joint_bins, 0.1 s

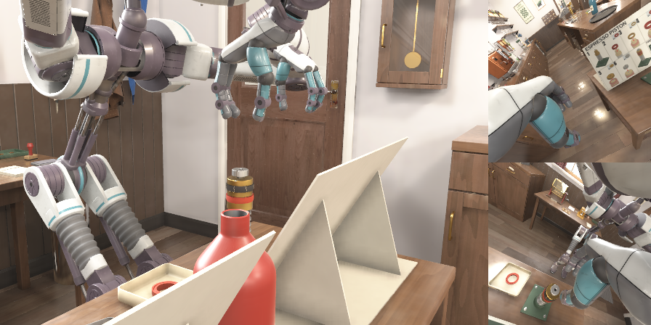R joints 151 37 -124 83 -40 107 43, 691 -253 323, 0 0 -100, -100 9 0, 44, tips 22 25 153, 33 90 154, 9 90 154. L joints 107 57 -59 138 63 -99 71, 585 169 298, 0 0 -100, -100 1 0, 60, tips 21 -18 154, 30 -98 155, 6 -98 154. Torso joints 385. Base. Camera 1177 -997 408, -53 82 -20, 84 55 1

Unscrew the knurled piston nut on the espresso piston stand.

127 138 132 132 135 112 162 95 128 128 128 128 128 128 128 128 128 129 128 128 128 129 128 128 128 128 128 128 128 128 128 128 128 128 127 128 128 128
